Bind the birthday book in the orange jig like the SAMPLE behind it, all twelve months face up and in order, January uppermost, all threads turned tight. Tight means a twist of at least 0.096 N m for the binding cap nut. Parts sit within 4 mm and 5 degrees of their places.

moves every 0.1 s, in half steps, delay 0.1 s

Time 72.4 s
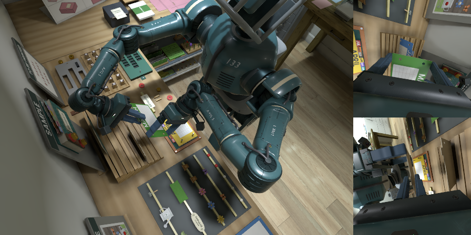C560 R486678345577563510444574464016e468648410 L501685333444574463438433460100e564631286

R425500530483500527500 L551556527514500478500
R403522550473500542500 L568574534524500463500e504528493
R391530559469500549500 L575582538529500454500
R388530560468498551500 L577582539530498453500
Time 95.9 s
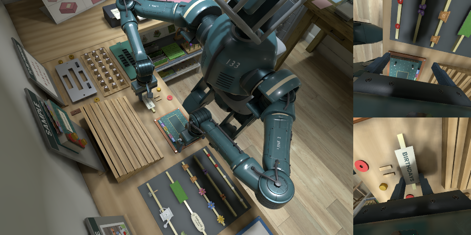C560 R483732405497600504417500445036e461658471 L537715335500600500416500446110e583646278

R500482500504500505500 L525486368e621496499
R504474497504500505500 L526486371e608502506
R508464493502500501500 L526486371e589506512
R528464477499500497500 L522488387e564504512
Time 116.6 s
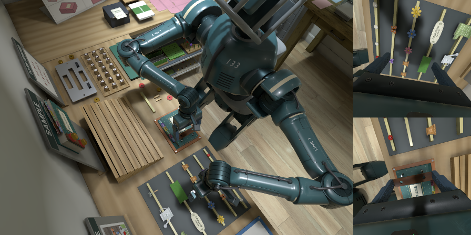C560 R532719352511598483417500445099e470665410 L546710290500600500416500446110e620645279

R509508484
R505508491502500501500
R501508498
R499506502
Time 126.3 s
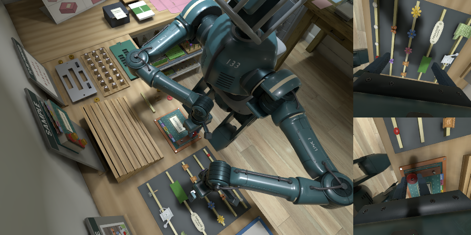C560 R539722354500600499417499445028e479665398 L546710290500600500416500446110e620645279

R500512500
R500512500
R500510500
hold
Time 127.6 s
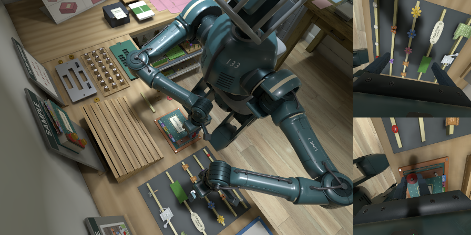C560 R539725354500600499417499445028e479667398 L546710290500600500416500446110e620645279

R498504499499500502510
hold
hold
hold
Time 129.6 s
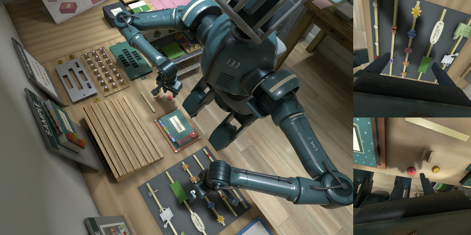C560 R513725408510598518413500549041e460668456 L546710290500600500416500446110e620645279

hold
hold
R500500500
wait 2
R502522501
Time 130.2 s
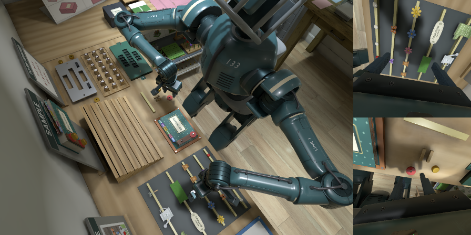C560 R513725408510598518413500549041e460668456 L546710290500600500416500446110e620645279

R504542502
R502540501
R500528500499500502500
R500516500
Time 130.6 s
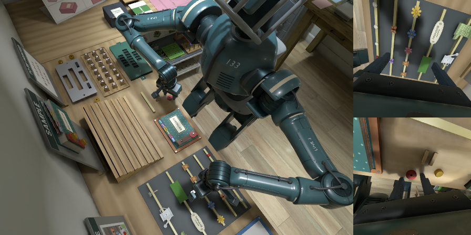C560 R514732409510598519413500549041e461671456 L546710290500600500416500446110e620645279

hold
hold
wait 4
R500500500500500500481
hold
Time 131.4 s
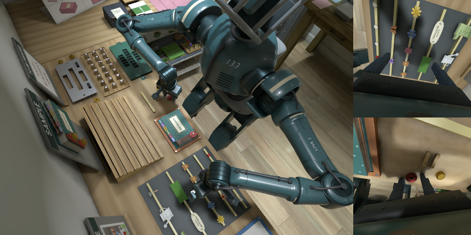C560 R514734409510598518413499549041e462672456 L546710290500600500416500446110e620645279

hold
hold
hold
hold
R499488497500504500495
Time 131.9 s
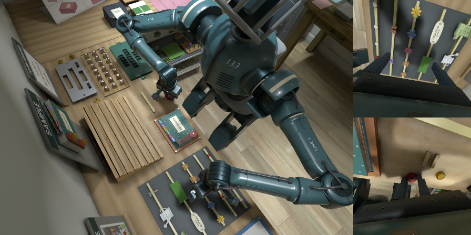C560 R514734409510598518413499549026e462672456 L546710290500600500416500446110e620645279

R498466492500510500500
R503450470498524499500
R514442432498542499500e493484442
R524448401501556498500e496486407
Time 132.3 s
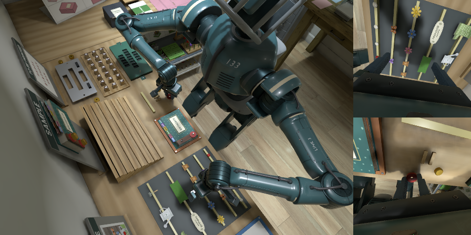C560 R514727406511598516418500557026e461670455 L546710290500600500416500446110e620645279

R529460386501560498500
R533470384500562500500
R533472384498562499500
R534472382498562499500
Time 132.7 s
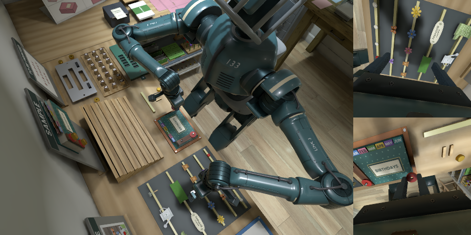C560 R520718382517598511451499587026e462668433 L546710290500600500416500446110e620645279

R533472379498564499500
R534482382498564499500
R534498386498566499500
R528518415500556500500
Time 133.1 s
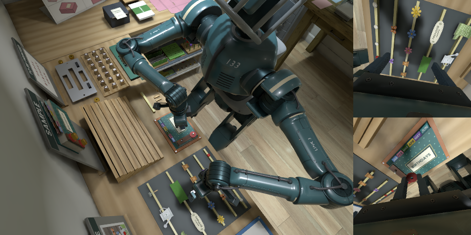C560 R527713356521598501496499600026e469668413 L546710290500600500416500446110e620645279

R519540456499536502500
R509540487497516501500
R503520499
R499506502500502500500
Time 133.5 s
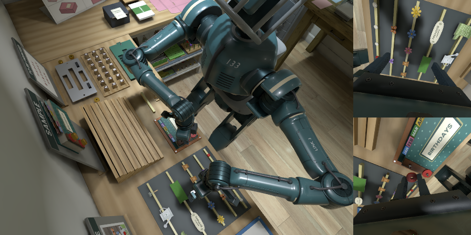C560 R532719345520598495525500597026e475671405 L546710290500600500416500446110e620645279

hold
hold
hold
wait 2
R490504501
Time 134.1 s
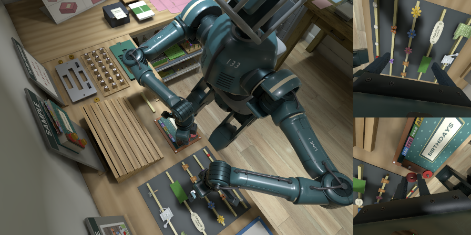C560 R532719345520598495525500597026e475671406 L546710290500600500416500446110e620645279

R479506505
R476508507
R480508507
R489508503
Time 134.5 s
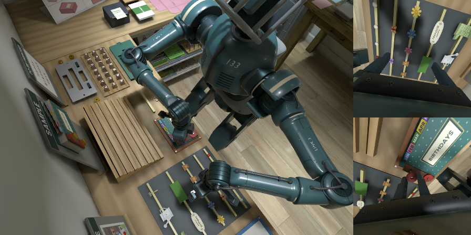C560 R529720346520598495525500597026e473672408 L546710290500600500416500446110e620645279

R496508500
R501506498
R504506497
R503508499
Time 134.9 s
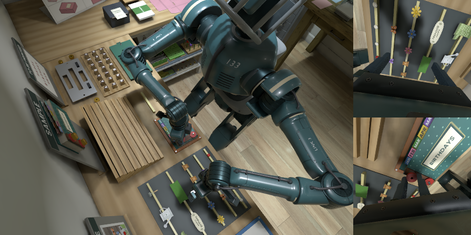C560 R527722346520598495525500597026e473672409 L546710290500600500416500446110e620645279

R500512500
R499512502
R500510500
hold
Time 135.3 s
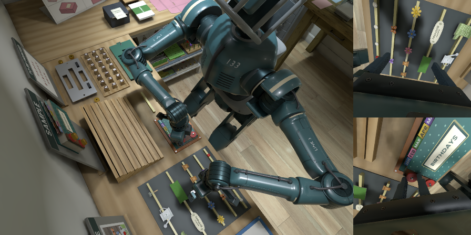C560 R528724346520598495525500597026e473673409 L546710290500600500416500446110e620645279

hold
R500500500
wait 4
R500502500
R500506500
hold
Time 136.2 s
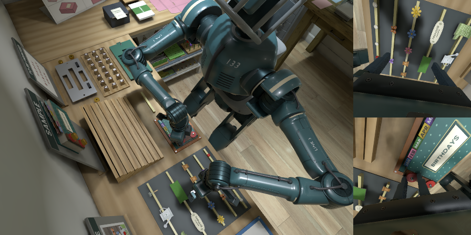C560 R528725346520598495525500597026e473674409 L546710290500600500416500446110e620645279

R498502499499500502512
hold
hold
hold
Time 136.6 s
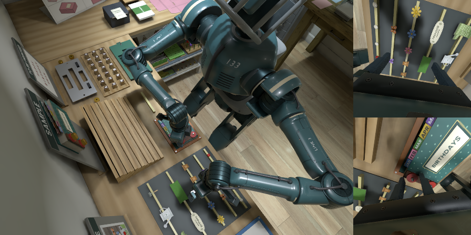C560 R527726346519598495525500597038e473674409 L546710290500600500416500446110e620645279

R500496500501498498500
R495476504501492498500
R488456514500486500500
R473460554499468502500
R460478595500452500500
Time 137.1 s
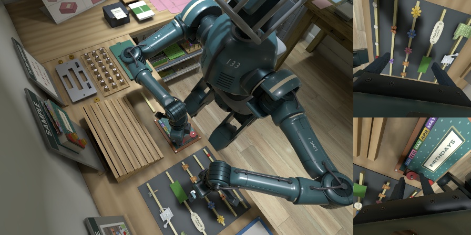C560 R526721347520598496520500598038e472671410 L546710290500600500416500446110e620645279

R454496619500446500500
R456510624500446500500
R458516625502448501500
R454518627502448501497
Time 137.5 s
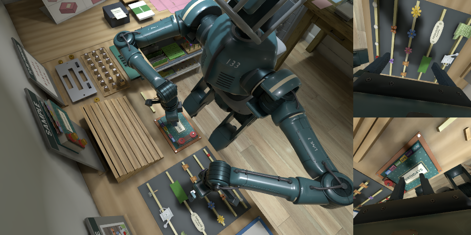C560 R517719370520598503483501598038e463669429 L546710290500600500416500446110e620645279

R455518626502446501500
R455516626502446501500
R456516624502448501500
R455516621502450501500
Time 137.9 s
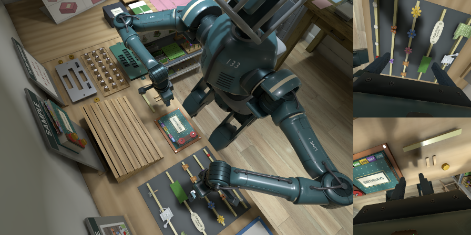C560 R507722397517598510446500584035e460667456 L546710290500600500416500446110e620645279

R465514595503460499500
R476510566503472499500
R488504535502484501500
hold
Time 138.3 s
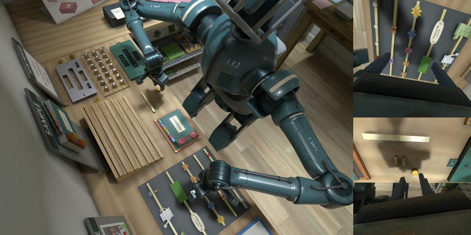C560 R500725418514598516423501564035e465663478 L546710290500600500416500446110e620645279

R497500501
hold
hold
hold
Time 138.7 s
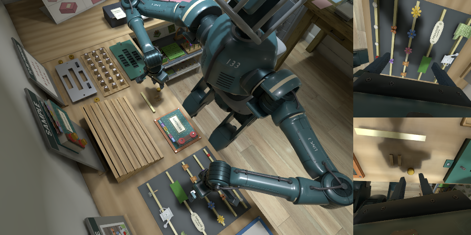C560 R499725420513598516422500562035e465662480 L546710290500600500416500446110e620645279

R501500498
hold
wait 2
R504522502e500504500
R505542503e501510498
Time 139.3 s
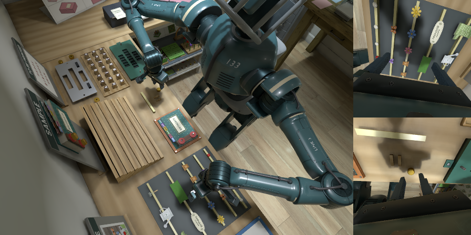C560 R499725419513598516422500562035e465662480 L546710290500600500416500446110e620645279

R505542503
R502528501
R500514500
hold
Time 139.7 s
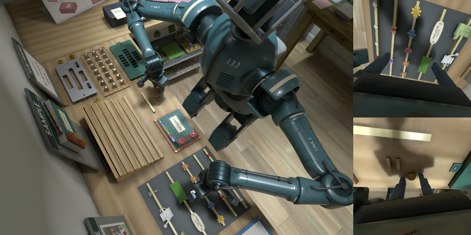C560 R500733420513598516422500562035e466665479 L546710290500600500416500446110e620645279

hold
R500500500
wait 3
R500500500500500500479
hold
hold
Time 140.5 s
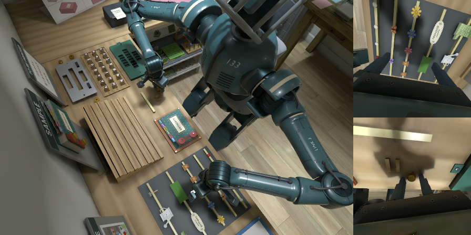C560 R500733420513598516422500562030e466665479 L546710290500600500416500446110e620645279

hold
hold
hold
R500490496500490500492
R499474488500472500500
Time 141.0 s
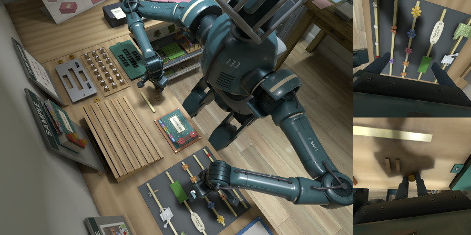C560 R500733420513598516422500562020e466665479 L546710290500600500416500446110e620645279

R503468474500448500500
R509470457500426500500
R516476445500412500500
R519480440500408500500e479496391
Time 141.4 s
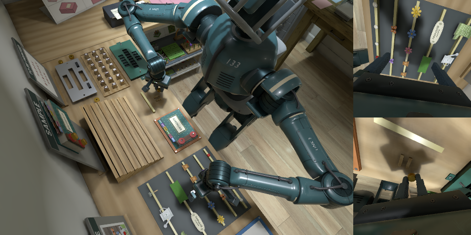C560 R501727414506598520404500530020e462665469 L546710290500600500416500446110e620645279

R520482438500408500500e485488392
R520484438500408500500
R521484436500408500500
R521484436500408500500
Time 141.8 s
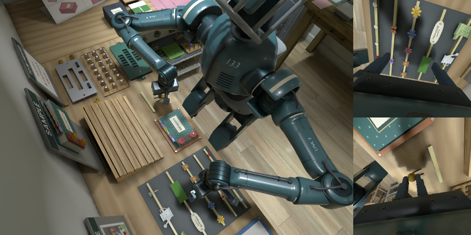C560 R505723401492598519408500461020e459663446 L546710290500600500416500446110e620645279

R521482436499408502500
R521484436500408500500
R522484434500408500500
R522484434500408500500
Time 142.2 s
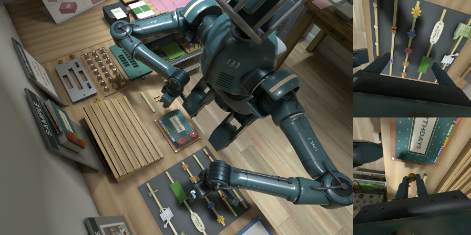C560 R509720387481598510454500411020e461659428 L546710290500600500416500446110e620645279

R523484435500408500500
R524482434498408499500
R523482435498410499500
R526484435500406500500
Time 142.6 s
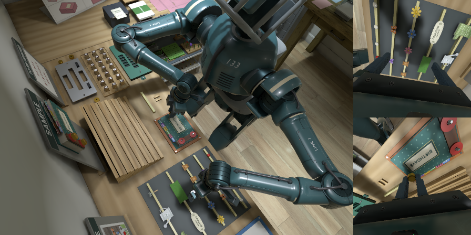C560 R515716373480598496521500402020e465654417 L546710290500600500416500446110e620645279

R528484436499408502500
R528484436499408502500
R527484437500406500500
R527486437500406500500
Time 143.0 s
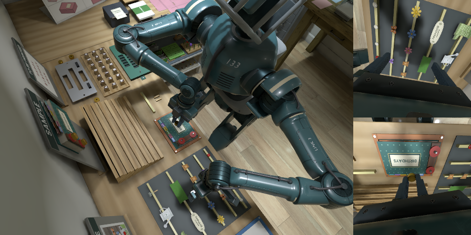C560 R521713359487598484579500439020e468649411 L546710290500600500416500446110e620645279

R527494442500408500500
R525506445499408502500
R521522457499416502500
R513542475499436502500
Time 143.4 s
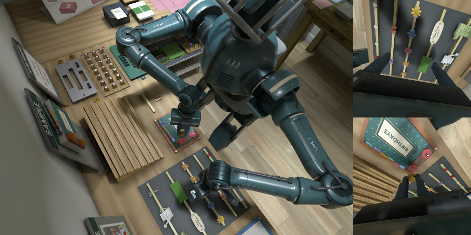C560 R527712346501598479600500504020e471648406 L546710290500600500416500446110e620645279

R506540489498460499500
R502520496
R500504500500496500500
hold
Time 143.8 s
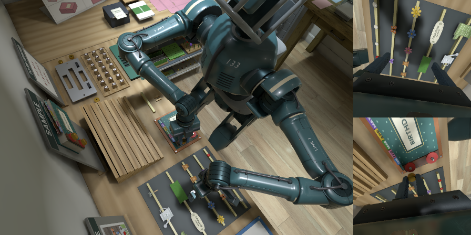C560 R528719342508598480593500536020e472652404 L546710290500600500416500446110e620645279

hold
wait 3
R497504505
R495508513502500501500
R493508517
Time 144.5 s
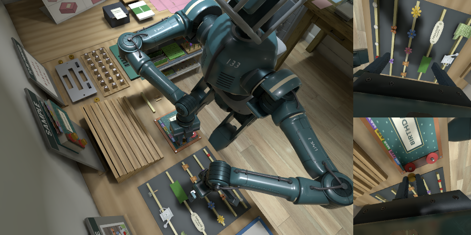C560 R528719343508598480593500537020e472652404 L546710290500600500416500446110e620645279

R494508515502500501500
R497508510
R499508502
R501506498
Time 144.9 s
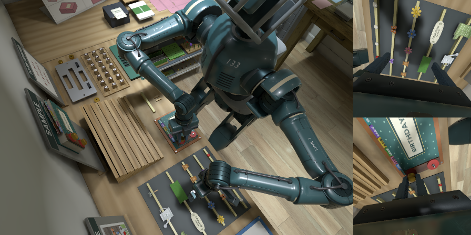C560 R527721346507598481593500537020e470653406 L546710290500600500416500446110e620645279

R502504496
R499506497
R498508499
R498506499
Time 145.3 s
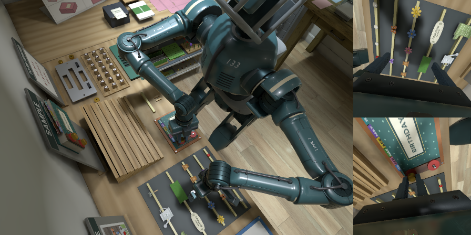C560 R527722345507598482593500537020e471653406 L546710290500600500416500446110e620645279

R498504499499500502500
R498506499
hold
hold
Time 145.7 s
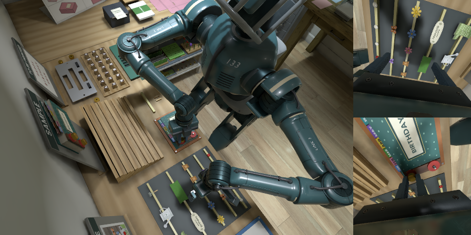C560 R527723345507598481593500537020e471654406 L546710290500600500416500446110e620645279

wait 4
R500500500500500500500
hold
hold
hold
R500500500500500500513
hold
hold
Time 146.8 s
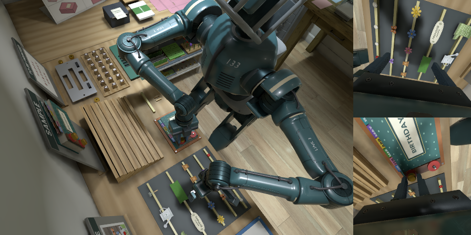C560 R527723345507598481593500537030e471654406 L546710290500600500416500446110e620645279

hold
R500502500502500501500
R497504501509500505500
R497504501515500506500
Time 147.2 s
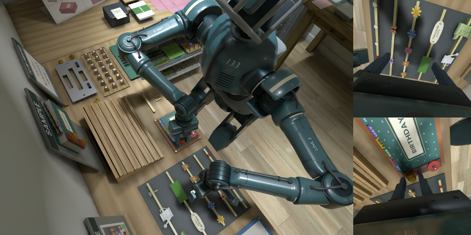C560 R527723345506598483593500537033e471654406 L546710290500600500416500446110e620645279

R499502502517500507500
R500500504517500507500
R500498504518500505500
R501498503513500505500
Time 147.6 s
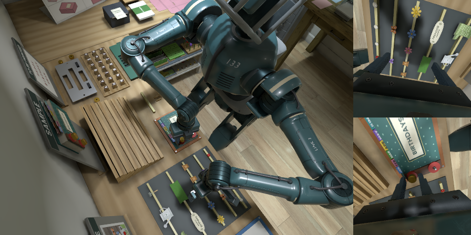C560 R527723346501600495593501537033e474652401 L546710290500600500416500446110e620645279

R500498500507500504500
R499500502
hold
hold
hold
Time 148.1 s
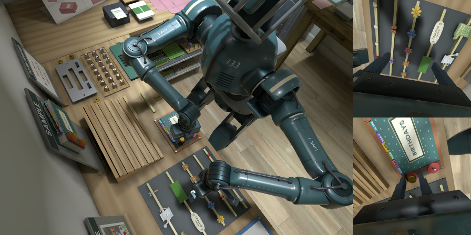C560 R527723346499600500593501537033e476651398 L546710290500600500416500446110e620645279

hold
hold
R500500500501500498497
R501500498501500498485
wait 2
R500500500
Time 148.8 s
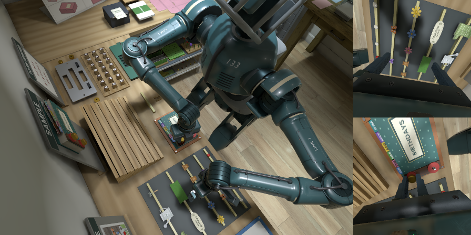C560 R527723346500600501593500537021e476652398 L546710290500600500416500446110e620645279

R500500500498506499500
R500500500498534499496
R500500500500568500500
R500500500500594500500
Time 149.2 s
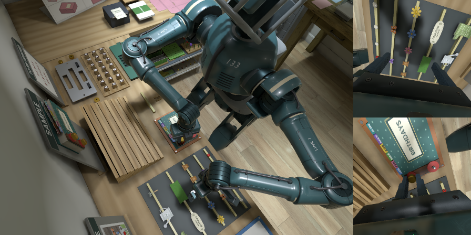C560 R527723346500600500596500526021e476652398 L546710290500600500416500446110e620645279

R500500500501608498500
R500500500499614497500
R500500500498616499500
R500500500500618500500
